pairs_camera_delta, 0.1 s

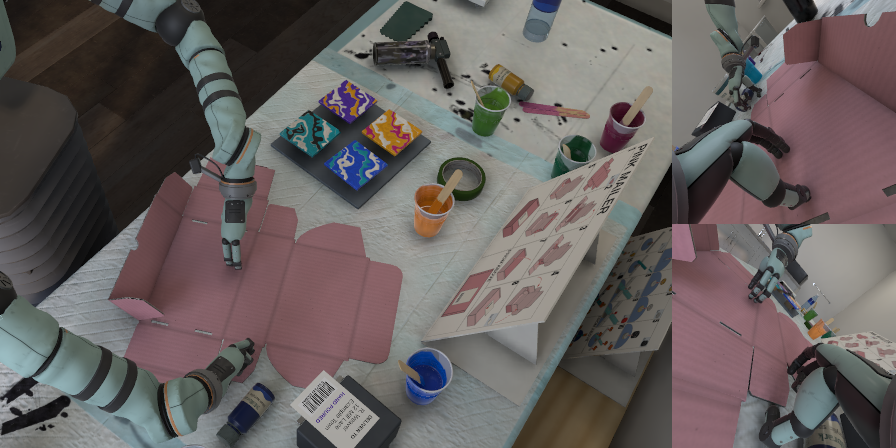R -165 246 1136, 10 40 91, 59 -76 27, 30, tips 13 10 91, 13 69 91, 5 36 62. L -187 46 1264, -5 57 82, -4 -82 57, 46, tips 13 -9 104, 17 -66 105, 3 -69 105. Base. Camera 1089, 5 -57 -82

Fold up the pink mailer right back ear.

R: position x=+1 y=+3 z=+6 rotation rx=-0.1 ry=+0.1 rz=+0.1 grip=+1 thumb thumb_x=+0 thumb_y=+0 thumb_z=+0 index index_x=-1 index_y=+0 index_z=+0 middle middle_x=+0 middle_y=+0 middle_z=+0 | L: position x=+0 y=+4 z=+8 rotation rx=+0.0 ry=+0.0 rz=-0.1 grip=+2 thumb thumb_x=+0 thumb_y=+0 thumb_z=+1 index index_x=+0 index_y=-2 index_z=+0 middle middle_x=+0 middle_y=-1 middle_z=+1 | base forward=+0 left=+0 turn_left=+0.0
